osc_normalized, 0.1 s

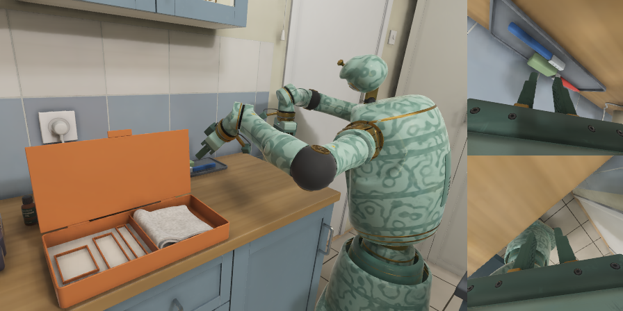R 425 122 60, 0 0 -100, 72 -69 0, 30. L 573 419 86, 72 -7 -69, -13 96 -23, 26. Base. Camera 2 1107 378, 52 -79 -32, -83 -56 6

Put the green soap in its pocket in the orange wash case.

[0.000, 0.000, 0.000, 0.000, 0.000, 0.000, 0.45, 0.095, -0.005, -0.046, 0.103, -0.064, -0.130, 0.52, 0.000, 0.000, 0.000]
